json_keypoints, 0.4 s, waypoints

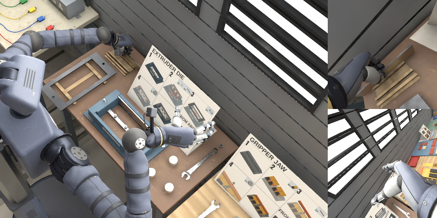R 429 -392 1480, 86 32 -39, 36 -93 3, 96, tips 15 -12 123, 21 106 124, 4 106 125, -13 107 122, -28 104 102. L 669 275 899, 0 0 -100, -99 15 0, 0, tips 16 -39 124, 20 -55 126, 4 -53 125, -13 -50 122, -28 -51 109. Base. Camera -118 -780 2677, 36 34 -87, 76 -65 6
{"right": {"points": [326.2, -430.6, 1527.0, 408.2, -337.7, 1477.9, 450.5, -445.7, 1481.4], "thumb": [15.0, -12.1, 123.0], "index": [21.1, 105.7, 124.2], "middle": [4.0, 106.4, 125.3], "ring": [-12.5, 106.7, 121.6], "little": [-28.1, 104.4, 102.2]}, "left": {"points": [668.9, 274.7, 1018.9, 659.4, 276.2, 898.9, 679.2, 273.2, 899.0], "thumb": [15.6, -39.4, 123.7], "index": [20.1, -55.1, 125.6], "middle": [3.8, -52.6, 125.2], "ring": [-12.6, -49.8, 121.7], "little": [-28.0, -50.5, 109.4]}, "base": [0.0, 0.0, 0.000]}

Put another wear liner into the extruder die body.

{"right": {"points": [325.5, -431.4, 1526.2, 407.5, -338.2, 1477.8, 450.1, -446.1, 1481.4], "thumb": [14.9, -12.0, 123.1], "index": [21.1, 105.6, 124.3], "middle": [3.9, 106.3, 125.3], "ring": [-12.6, 106.7, 121.6], "little": [-28.2, 104.3, 102.2]}, "left": {"points": [668.5, 274.8, 1051.1, 658.9, 276.6, 931.0, 678.7, 273.6, 931.1], "thumb": [19.7, -73.5, 105.6], "index": [19.8, -34.2, 115.4], "middle": [4.3, -42.9, 119.6], "ring": [-11.3, -44.5, 119.3], "little": [-27.8, -51.2, 109.4]}}
